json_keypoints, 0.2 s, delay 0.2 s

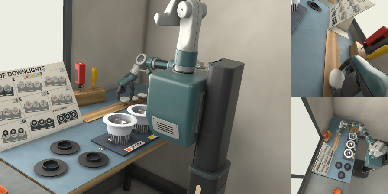R 602 -385 44, 0 0 -100, 47 88 0, 34, tips 14 12 124, 15 79 126, 7 44 64, -9 41 57, -21 41 52. Base. Camera -474 968 664, 54 -78 -33, -80 -59 9
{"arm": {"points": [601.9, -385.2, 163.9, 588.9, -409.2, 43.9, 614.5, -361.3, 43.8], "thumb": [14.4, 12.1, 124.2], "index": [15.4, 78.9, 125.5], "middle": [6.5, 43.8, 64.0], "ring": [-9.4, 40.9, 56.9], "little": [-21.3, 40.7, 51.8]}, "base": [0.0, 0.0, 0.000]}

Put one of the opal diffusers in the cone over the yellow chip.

{"arm": {"points": [528.6, -334.9, 201.7, 520.3, -353.0, 81.8, 537.1, -317.1, 81.7], "thumb": [16.4, 27.1, 123.2], "index": [16.1, 63.2, 123.0], "middle": [6.5, 44.7, 63.1], "ring": [-10.2, 42.6, 56.0], "little": [-21.4, 41.8, 51.0]}, "base": [0.1, 0.0, 0.000]}
